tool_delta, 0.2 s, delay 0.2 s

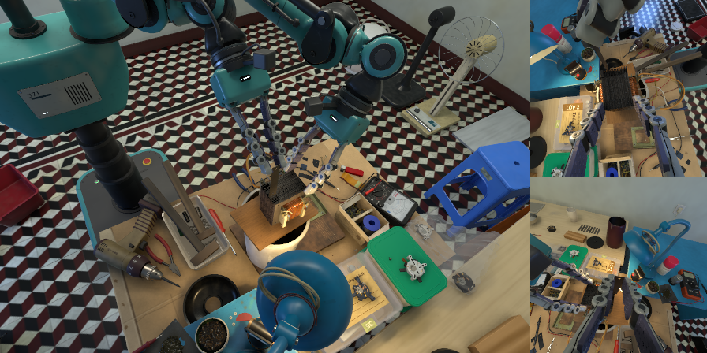R 29 393 303, 40 65 -65, -86 1 -51, 15. L 99 487 340, -41 85 -33, -57 4 82, 54. Camera 828, 4 82 56, 100 -5 0

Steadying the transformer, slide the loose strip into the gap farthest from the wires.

R501495510500500498495 L499500503500499500497
